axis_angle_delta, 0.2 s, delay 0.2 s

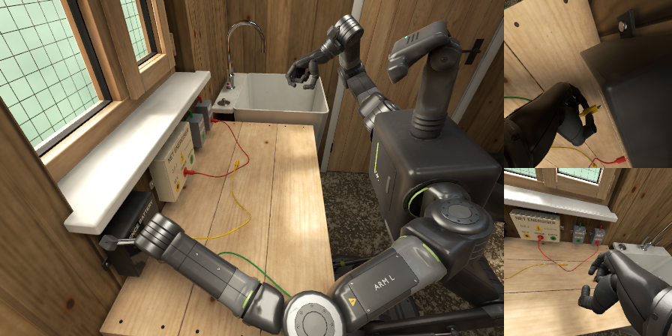R 341 -301 302, 16 34 -93, 91 -42 0, 13, tips 17 27 107, 17 66 108, 6 44 74, -10 40 66, -22 39 59. L 687 157 70, 29 -89 -35, 1 -36 93, 3, tips 19 -34 106, 18 -57 108, 6 -46 62, -10 -44 56, -23 -43 51. Base. Camera 408 574 641, 9 -78 -62, -99 -11 -1

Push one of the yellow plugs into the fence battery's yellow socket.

right position: 0.0 0.0 0.0; rotation: 0.83 -0.48 0.28 0.1; gripper: 1.3; thumb: -0.1 0.0 0.0; index: 0.0 0.0 0.0; middle: 0.0 0.0 0.0; ring: 0.0 0.0 0.0; little: 0.0 0.0 -0.1
left position: 0.6 0.0 0.1; rotation: 0.06 -0.17 -0.98 0.1; gripper: 0.0; thumb: 0.1 -1.2 -0.6; index: 0.3 1.2 -0.7; middle: 0.0 0.0 0.0; ring: 0.0 -0.1 -0.1; little: 0.0 0.0 0.0
base: 0.0 0.0 0.0
